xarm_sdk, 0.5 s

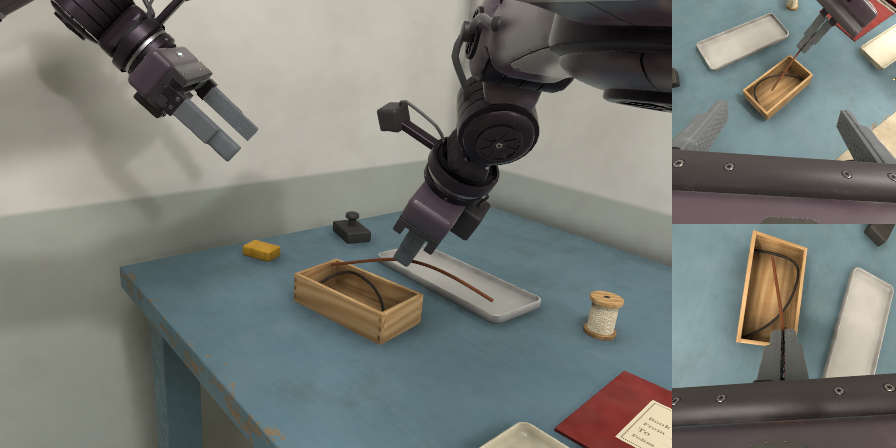R 606 126 106, 10 55 -83, 87 35 34, 2. L 469 282 221, 59 -46 -67, -62 -79 0, 110. Camera 170 -306 345, 57 75 -33, 80 -59 5
right.set_servo_cartesian([605.8, 125.8, 105.8, 157.7, -26.3, 122.1])
right.set_gripper_position(13)
left.set_servo_cartesian([469.3, 282.2, 221.3, 179.8, -48.2, -37.8])
left.set_gripper_position(850)

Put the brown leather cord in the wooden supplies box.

right.set_servo_cartesian([596.7, 164.1, 65.9, 158.0, -24.3, 118.0])
right.set_gripper_position(2)
left.set_servo_cartesian([469.3, 282.3, 221.2, 179.9, -48.2, -37.9])
